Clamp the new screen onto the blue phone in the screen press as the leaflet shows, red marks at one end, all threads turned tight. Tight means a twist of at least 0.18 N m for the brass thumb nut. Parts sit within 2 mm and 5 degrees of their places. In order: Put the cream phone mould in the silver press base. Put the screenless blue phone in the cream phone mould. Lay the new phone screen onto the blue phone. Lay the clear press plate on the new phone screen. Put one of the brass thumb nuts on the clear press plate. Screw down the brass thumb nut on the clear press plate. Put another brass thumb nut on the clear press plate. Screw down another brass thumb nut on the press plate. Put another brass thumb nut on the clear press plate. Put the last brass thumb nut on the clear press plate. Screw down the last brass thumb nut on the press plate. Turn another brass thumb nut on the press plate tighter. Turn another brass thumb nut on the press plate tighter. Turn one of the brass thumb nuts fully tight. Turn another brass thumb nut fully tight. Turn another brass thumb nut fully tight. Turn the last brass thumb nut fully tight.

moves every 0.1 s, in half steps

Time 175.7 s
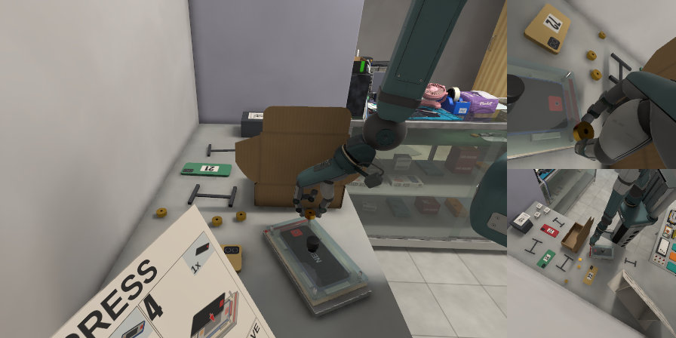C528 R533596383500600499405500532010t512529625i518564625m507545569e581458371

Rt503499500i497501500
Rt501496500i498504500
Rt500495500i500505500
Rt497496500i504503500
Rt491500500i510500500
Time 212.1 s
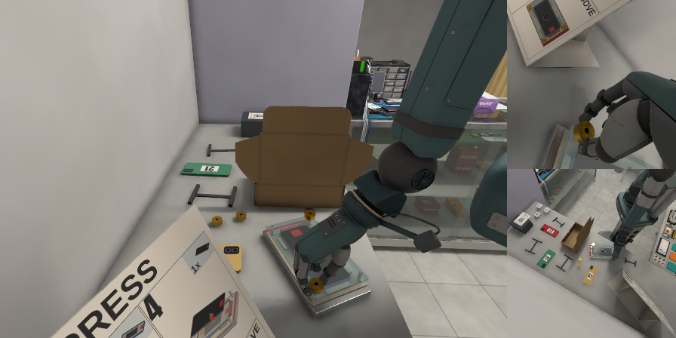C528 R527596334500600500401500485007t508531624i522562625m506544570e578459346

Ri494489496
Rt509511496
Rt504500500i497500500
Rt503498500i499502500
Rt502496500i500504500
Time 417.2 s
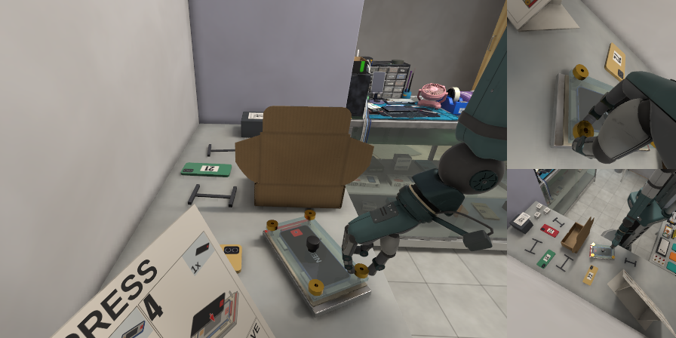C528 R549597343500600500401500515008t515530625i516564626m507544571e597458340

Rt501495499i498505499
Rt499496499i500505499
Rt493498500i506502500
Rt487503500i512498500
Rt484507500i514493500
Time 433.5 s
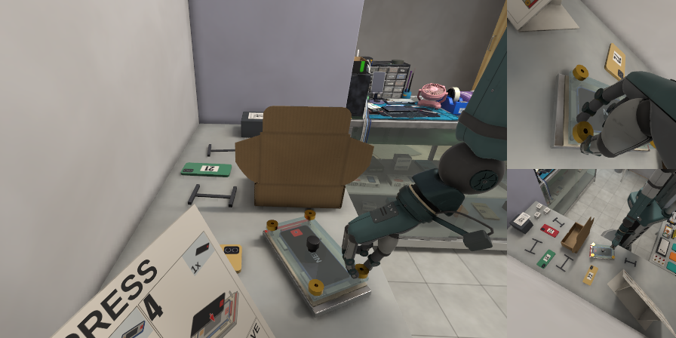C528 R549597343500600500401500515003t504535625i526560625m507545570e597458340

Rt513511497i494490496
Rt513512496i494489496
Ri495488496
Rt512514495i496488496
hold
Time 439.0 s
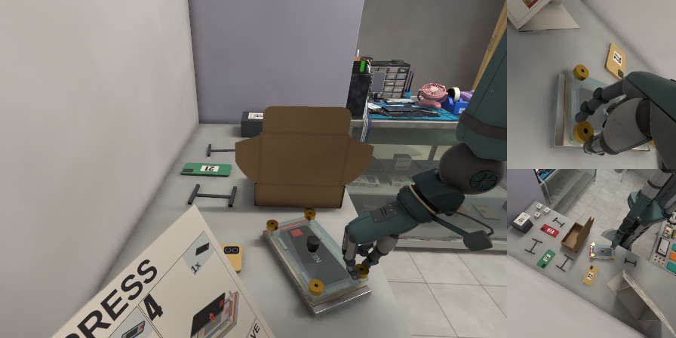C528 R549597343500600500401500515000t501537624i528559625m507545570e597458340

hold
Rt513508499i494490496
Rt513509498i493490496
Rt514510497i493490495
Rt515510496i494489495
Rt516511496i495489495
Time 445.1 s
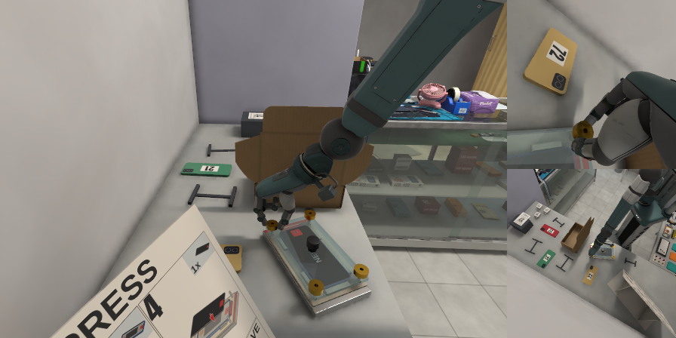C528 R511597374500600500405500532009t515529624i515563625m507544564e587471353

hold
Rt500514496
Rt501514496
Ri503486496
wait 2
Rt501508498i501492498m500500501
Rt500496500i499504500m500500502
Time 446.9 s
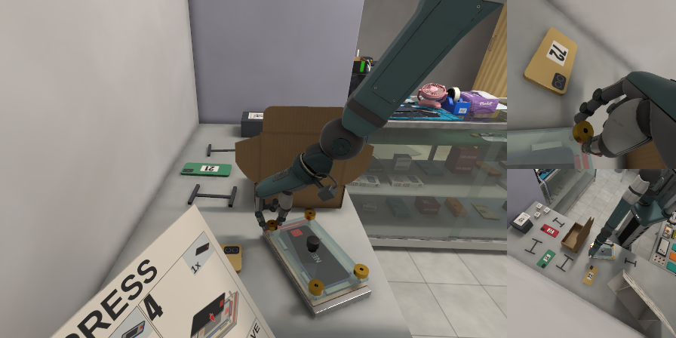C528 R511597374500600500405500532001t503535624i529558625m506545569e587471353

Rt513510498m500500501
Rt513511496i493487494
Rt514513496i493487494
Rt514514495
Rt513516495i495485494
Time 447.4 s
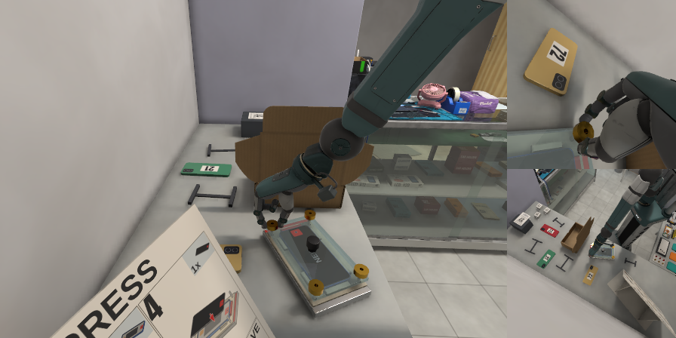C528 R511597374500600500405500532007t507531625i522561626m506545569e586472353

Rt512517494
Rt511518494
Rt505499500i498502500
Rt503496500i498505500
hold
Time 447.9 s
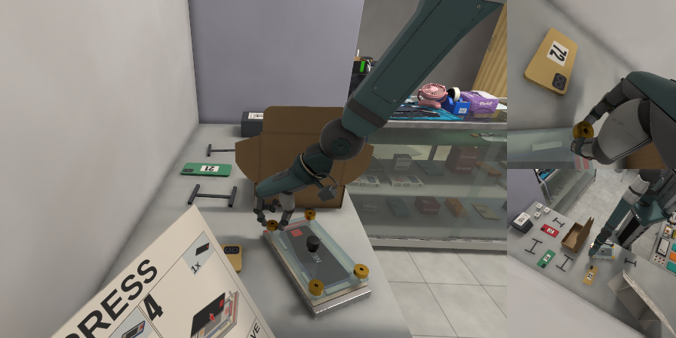C528 R511597374500600500405500532012t516528625i515565626m507545570e587471353

Rt496497499i503503499
Rt489500500i510499500
Rt484505500i514495500
Rt486507500i513493500
Rt495510499i506492499
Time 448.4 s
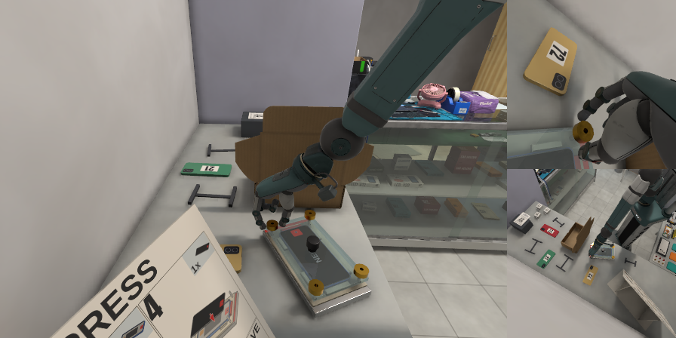C528 R511597374500600500405500532010t502529625i529563625m507545570e587471353

Rt505513499i497488498
Rt512516498i492484495
Rt514510499i492487496
hold
Rt513510498
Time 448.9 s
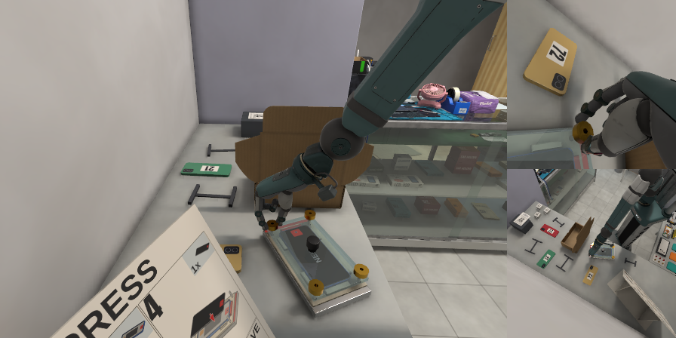C528 R511597374500600500405500532002t504534625i527559626m507545570e587471353

Rt513511496i494487494
Rt514512496i494487494
Rt514514495i493486493
Rt514515495
Rt513517494i496485494
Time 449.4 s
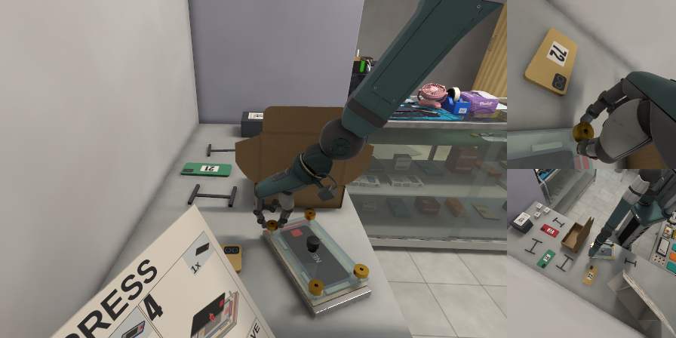C528 R511597374500600500405500532008t509530625i519562625m507545570e586471353

hold
Rt505500500i497501500
Rt504497500i498503500
Rt503496500i499505500
Rt499497500i501503500
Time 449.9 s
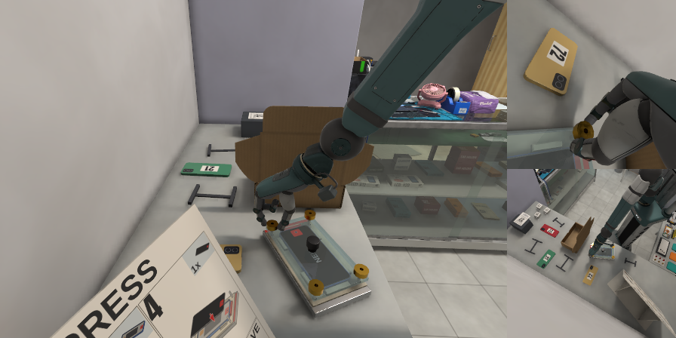C528 R511597374500600500405500532013t517527625i515566625m507545570e587471353

Rt492499500i507501500
Rt486503500i513497500
Rt484507500i514493500
Rt491508499i509492499
Rt501511499i500489498
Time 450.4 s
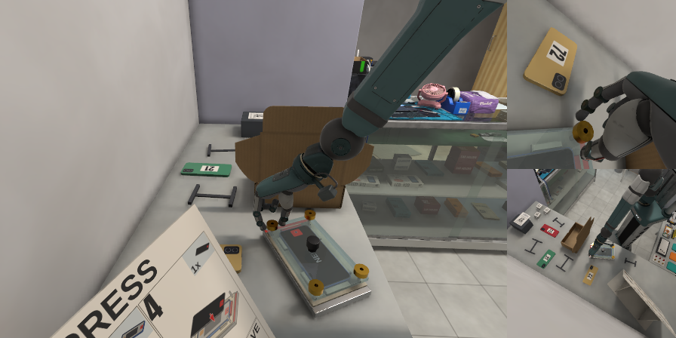C528 R511597374500600500405500532008t500531625i530562625m507545570e587471353

Rt510515498i494486496
Rt512516498i491484495
Rt513510499i493488496
Rt513510498
Rt514510497i494488495
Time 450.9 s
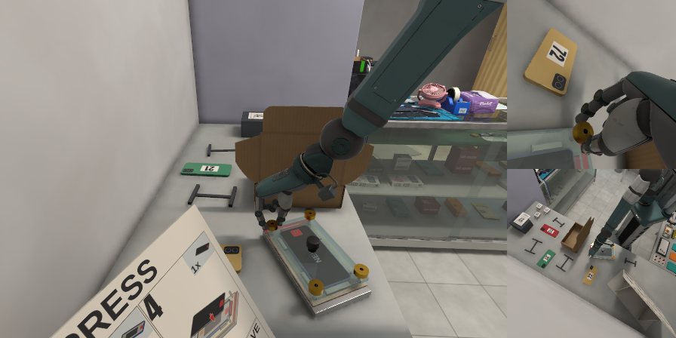C528 R511597374500600500405500532002t504535625i527559626m507545570e587471353

Rt514512496i493487494
Rt514513495
Rt514515495i495486494
Ri496485494
Rt513517494
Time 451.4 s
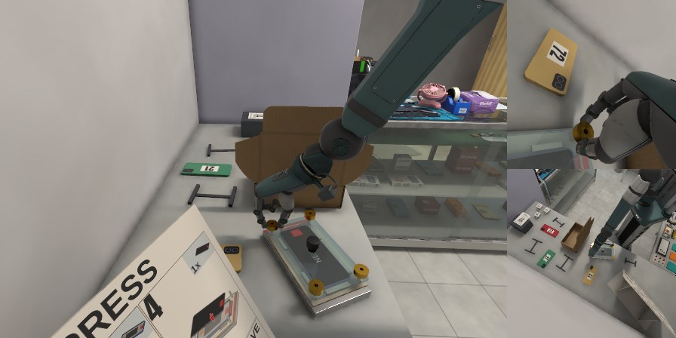C528 R511597374500600500405500532008t510530625i519562626m507545570e587471353

hold
Rt505498500i498502500
Rt503496500i498505500
Rt501496500
Rt495497499i504503499
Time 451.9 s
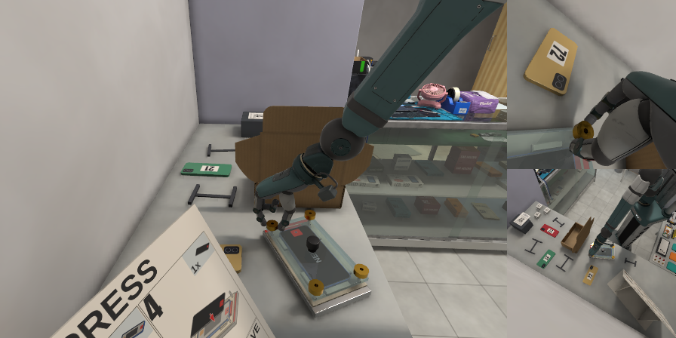C528 R511597374500600500405500532014t517526625i515567626m507545570e587471353

Rt488501500i511499500
Rt484506500i515495500
Rt487508500i511492500
Rt496510500i503491499
Rt507513499i496487497
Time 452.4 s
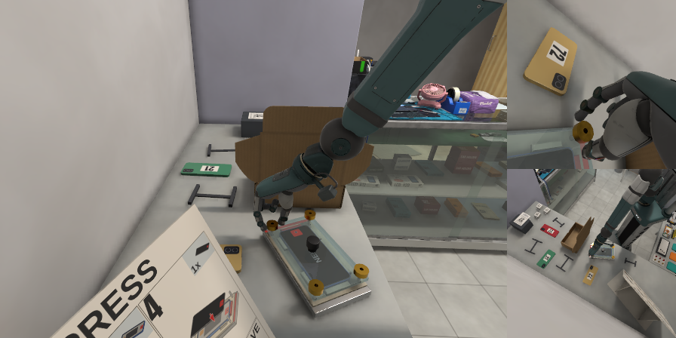C528 R511597374500600500405500532005t500532625i530560625m507545570e587471353

Rt512516498i492484495
Rt514510499i493488496
Rt513509498
Rt513510497i494488495
Rt514511496i494487494
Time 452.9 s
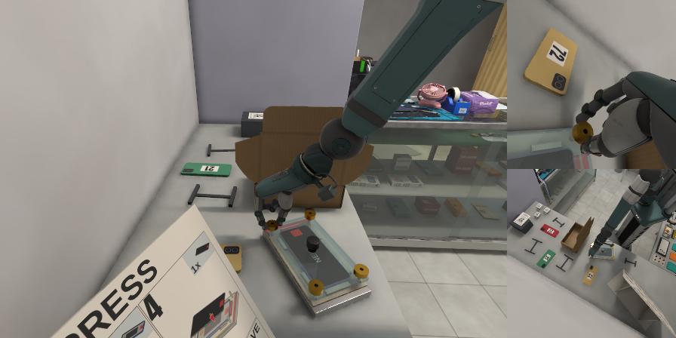C528 R511597374500600500405500532003t504534625i526559626m507545570e587471353

Rt514513496i494487494
Rt514514495i494486494
Rt514515495
Ri496485494
Rt512518494
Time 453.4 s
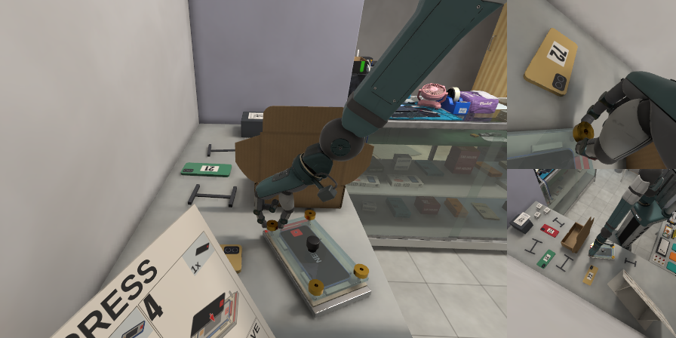C528 R511597374500600500405500532008t510530625i519562626m507545570e586472353

Rt506499500i497502500
Rt505497500i499504500
Rt503496500i499505500
Rt498497500i503503500
Rt490499500i508500500
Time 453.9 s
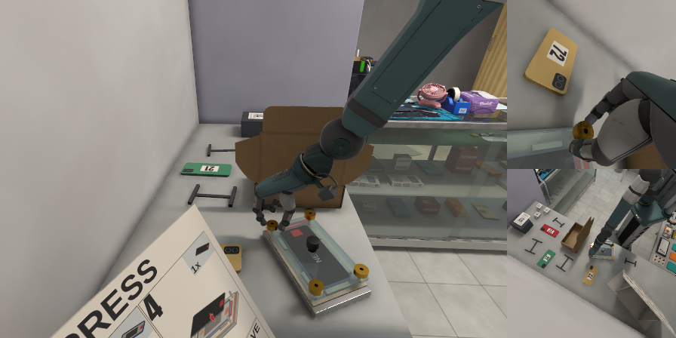C528 R511597374500600500405500532015t516526625i515567625m507545570e587471353

Rt485504500i514496500
Rt485507500i513493500
Rt492509499i507492499
Rt503512499i499489498
Rt511516498i493485496
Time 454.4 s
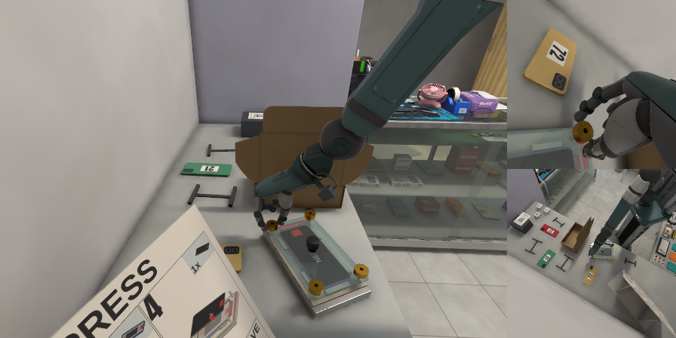C528 R511597374500600500405500532002t501534624i530559625m506545570e587471353

Rt512515497i492485494
Rt513509499i493488496
Rt514509498i494488495
Rt514510497i494488495
Rt514511496i493488494
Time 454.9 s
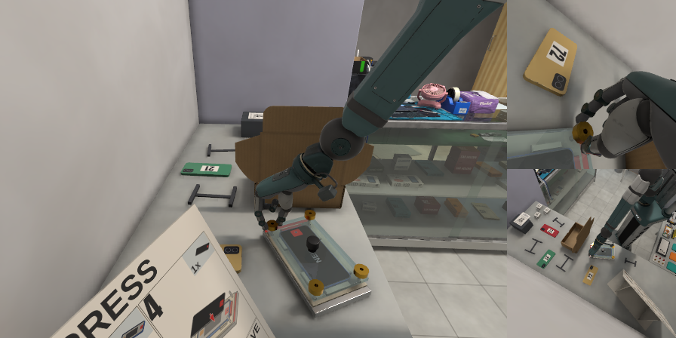C528 R511597374500600500405500532003t504534624i526559626m506545570e587471353

Rt514513496i493487494
Rt515514495i494486494
Ri496485494
Rt514517494
hold
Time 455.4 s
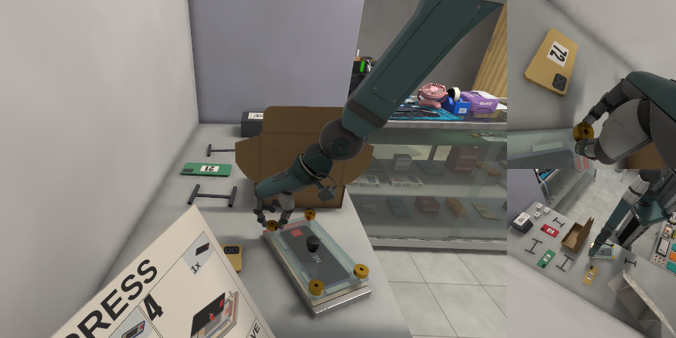C528 R511597374500600500405500532009t511530624i516562625m507545570e586472353

Rt506498500i499503500
Rt504495500i499506500
Rt501496500i500505500
Rt494498500i506502500
Rt487502500i512498500
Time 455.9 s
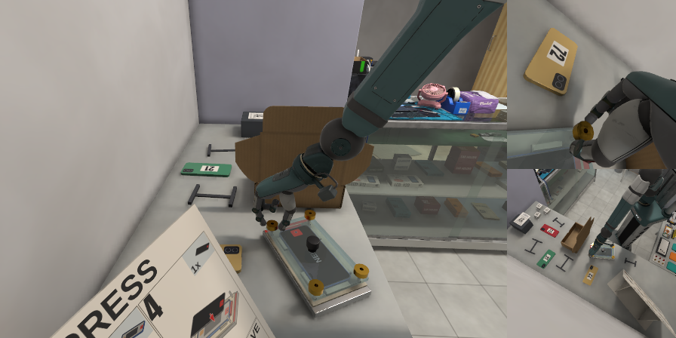C528 R511597374500600500405500532016t515525625i517568625m507545570e587471353

Rt484506500i514494500
Rt489508500i510492500
Rt499511499i502490498
Rt509515498i495486496
Rt513516497i492484495
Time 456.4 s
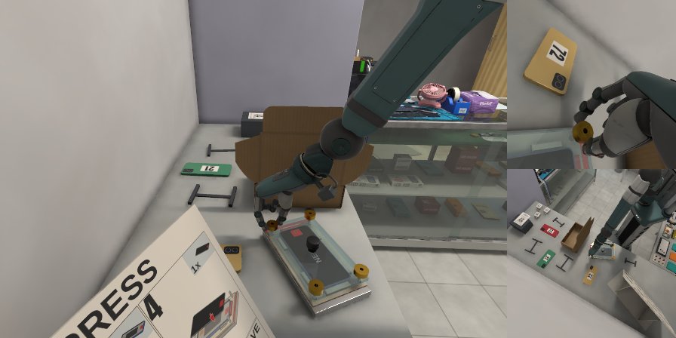C528 R511597374500600500405500532001t502536624i529558624m506545570e587471353

Rt513509499i493488496
Rt513509499
Rt513509498i493488495
Rt514511496i493488494
Rt515512496i493488494
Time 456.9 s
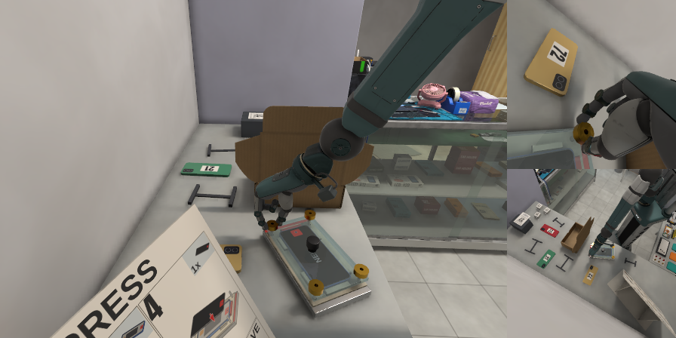C528 R511597374500600500405500532002t503534624i524559625m507545570e586471353

Rt516513495i494487494
Rt517514496i495487495
Rt518514496i496486495
Rt518515496
Rt513496501i496503500
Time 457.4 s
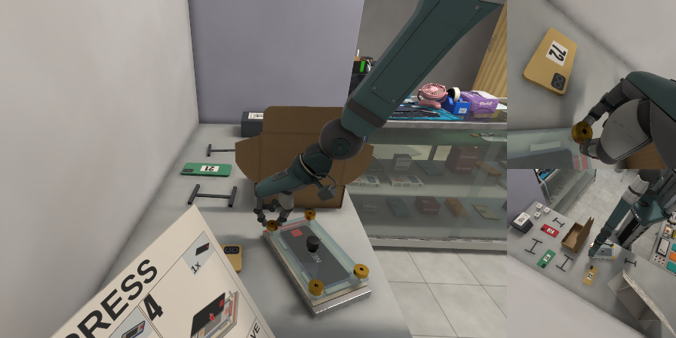C528 R511597375500600500405500532005t506533623i517562625m507545570e586472353

Rt511493501i498506500
Rt510492501i498506500
Rt501497500i503503500
Rt491500500i510500500
Rt485505500i514495500
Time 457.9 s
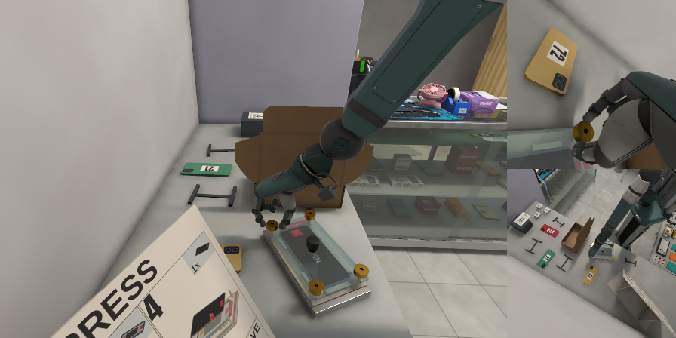C528 R511597374500600500405500532015t510526624i521567625m507545570e587471353

Rt486508500i513493500
Rt494509500i505491499
Rt505513499i497488497
Rt512516498i492484495
Rt514510499i493488496
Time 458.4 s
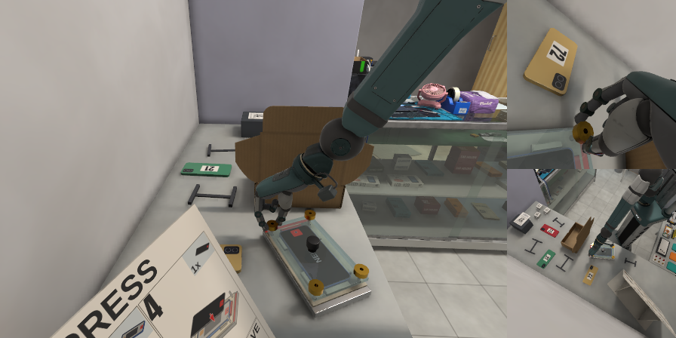C528 R511597374500600500405500532001t503536625i528558625m506545570e587471353

hold
Rt513510498i494488495
Rt514511497i494488495
Rt515511496i494488494
Rt516512495i494487494
Rt517513495i494487494
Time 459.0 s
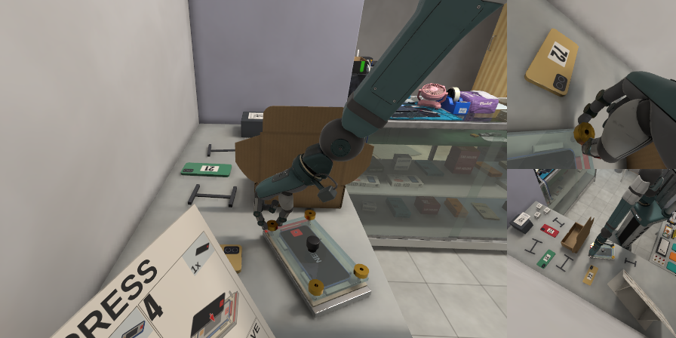C528 R511597374500600500405500531004t503534623i523560625m506545570e586472352

Ri494486495
hold
Rt513514497i499485495
Rt511507498i501492497
Rt511496501i500502500
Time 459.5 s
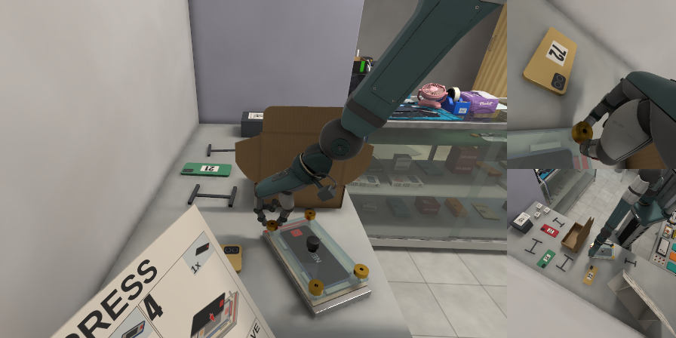C528 R511597375500600500405500532006t506532623i516562625m507545570e586472353

Rt511492501i499506500
hold
Rt504497500
Ri500502500
Rt499499500i501501500
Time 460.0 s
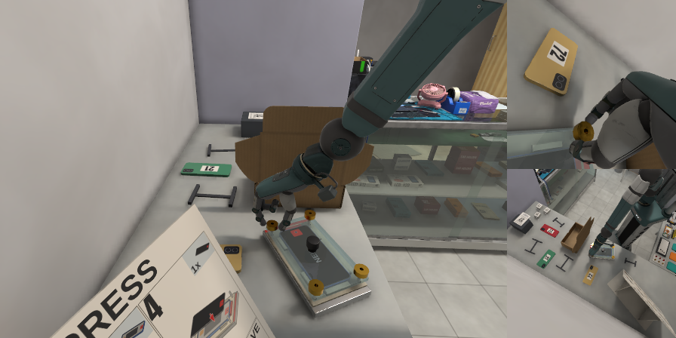C528 R511597374500600500405500532016t516525624i515568625m507545570e587471353

Rt499500500i500499500
Ri500501500m500499503
Rm500499504
Rt500497500i500504500m500499504
R501482498
R501458494
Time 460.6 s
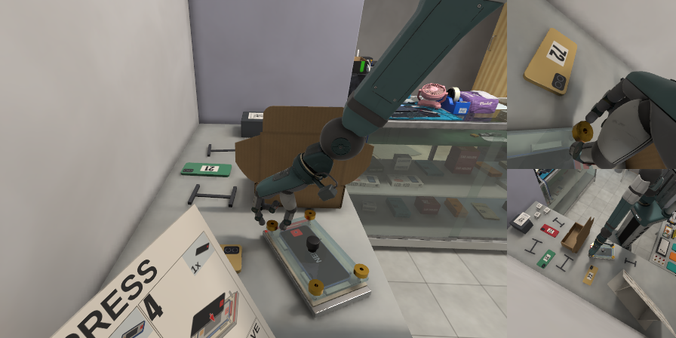C528 R511596374500600500405500532019t515523624i515571625m507544574e587471352

R507452469500494500500
R516466439500490500500
R522484418500486500500
R527494413500484500500
R530498413500484500500
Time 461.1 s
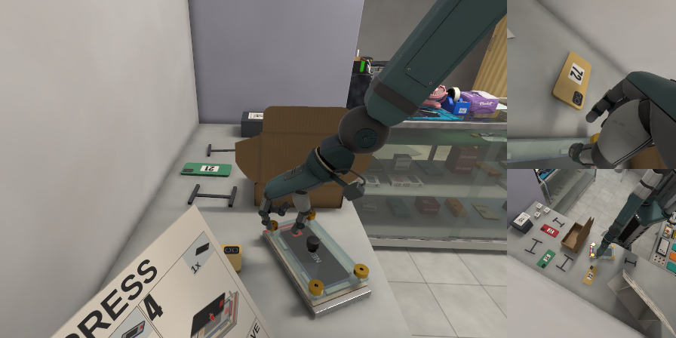C528 R515588359499600500403499523020t515522624i515572625m507544574e592463345

R534500413498484499500
R536500414498484499500
R538502415500482500500
R535516428500484500500
R529534445498490499500
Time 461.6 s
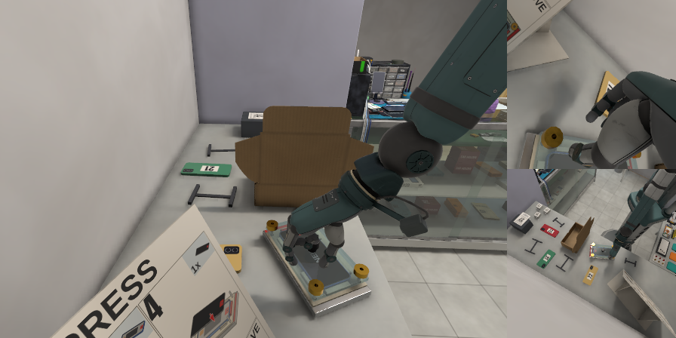C528 R524589340499600501400499509020t515522624i515572625m507544574e595459336

R515542467498494499500
R507538485
R500524496
hold
hold
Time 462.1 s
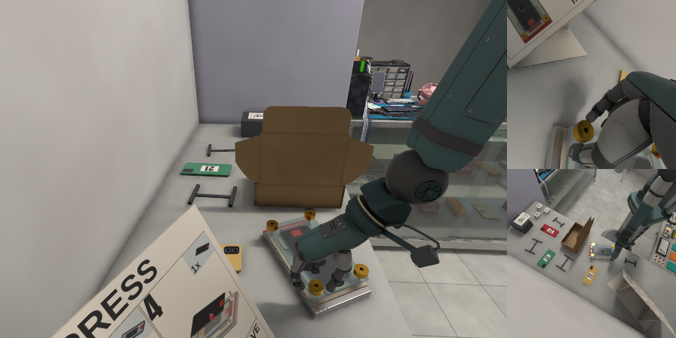C528 R527597334500600500400500506020t515522624i515572625m507544574e590463335

hold
Rt500505500i500495500
hold
Ri500495500
Rt500503500i500495500
Rt500503500i500495500
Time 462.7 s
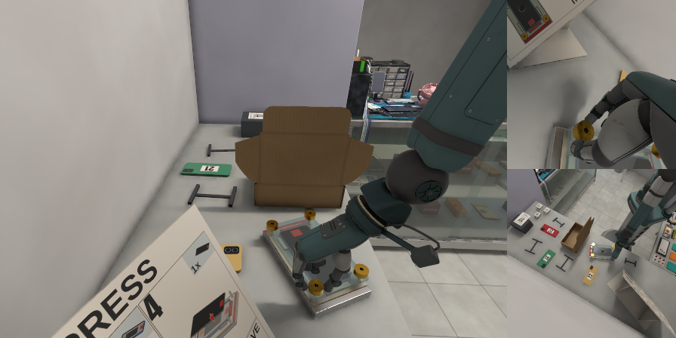C528 R527597334500600500400500506013t515527624i515566625m507544574e590463335

Rt500503500i500495500
Rt500499500i500498499
Rt500505499i501493498m500500499
Rt501511497i502488496m500500497
Rt501515496i502485495
Rm500500497
Rt501514496m500500497
Ri503485495m500500497
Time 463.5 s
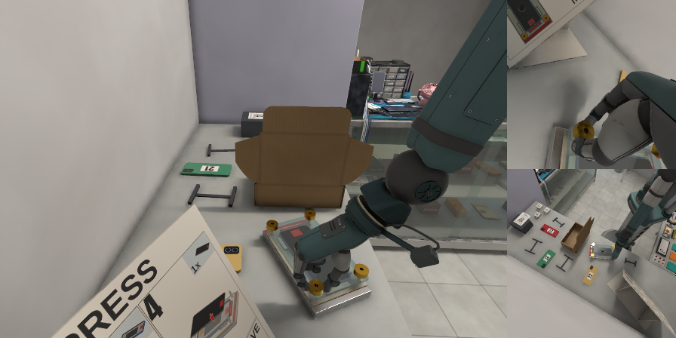C528 R527597334500600500400500506009t516529624i515563625m507544570e590463335

Rm500500497
Rm500500497
hold
Rm500500497
hold
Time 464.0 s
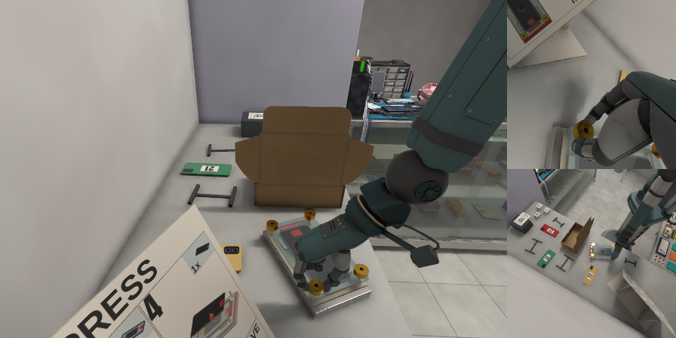C528 R527597335500600500400500506009t516529624i516563625m507544566e590463335

Rm500500497
R501500498
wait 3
Rt501512496i501488496m500500501
Rt500499500i500501500m500500502
Rt499495500i501505500m500500503
Rt495496500i505503500m500500503
Rt490500500i511500500
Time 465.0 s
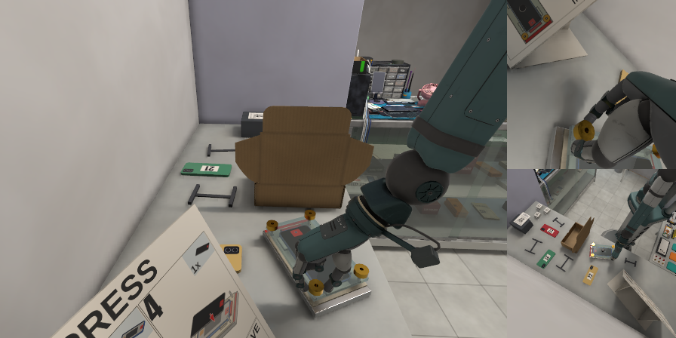C528 R527597334500600500400500506014t514526624i517566625m507544566e590463335

Rt486505500i513495500m500500502
Rt488507500i512493500m500500502
Rt496509500i504491499
Rt506513499i496487497
Rt512516498i491484495m500500501
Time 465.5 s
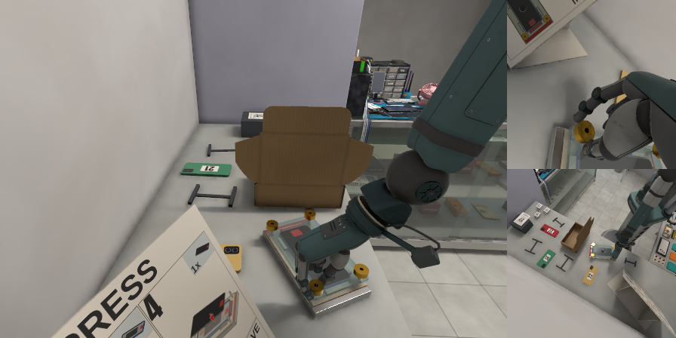C528 R527597334500600500400500506003t501533624i531558625m507544568e590463335

Rt514510499i492488496
hold
Rt513510498i493488495m500500501
Rt513511496i493488494
Rt514513495
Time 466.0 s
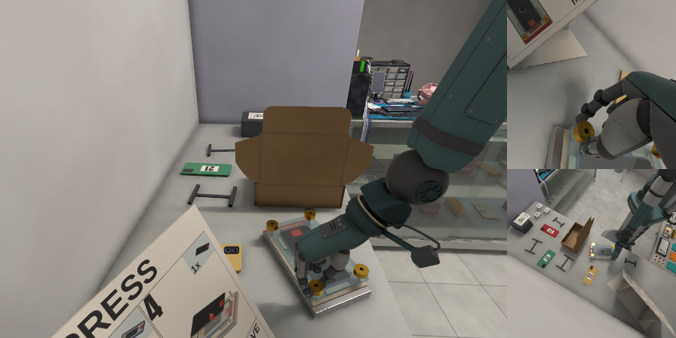C528 R527597334500600500400500506004t506533625i526559626m507544570e590463334

Ri494486493
Rt513515494i494485493
Rt512516494i495484494
hold
Rt504500500i498500500
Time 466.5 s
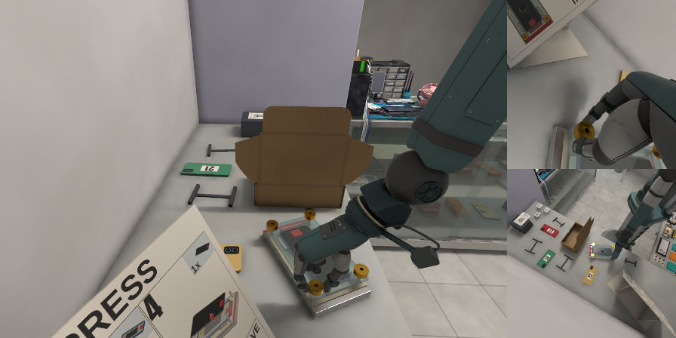C528 R527597334500600500400500506009t515529624i516563625m507544570e590464335

Rt502497500i499503500
Rt501496500i499504500
Rt497497499i502503499
Rt491499500i508500500
Rt485504500i513496500
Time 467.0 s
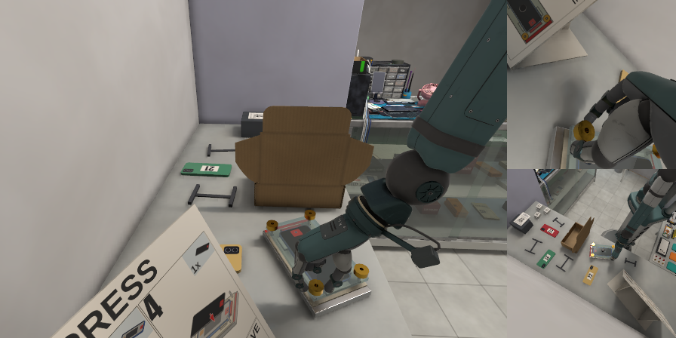C528 R527597334500600500400500506015t516525624i517567625m507544570e590463335

Rt485507500i514493500
Rt492509499i508492499
Rt502511499i499489498
Rt510515498i492485496
Rt512515498i491484495
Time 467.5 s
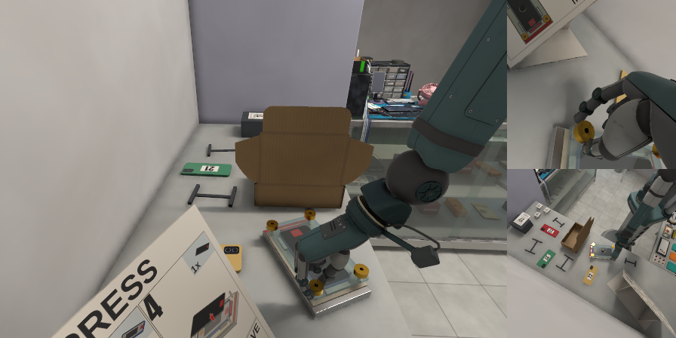C528 R527597334500600500400500506001t502535624i529558625m507544570e590463335

Rt514510499i493488496
Rt514510498i494488495
Rt514511497i493488494
Rt514512496
Rt514513495i493486493
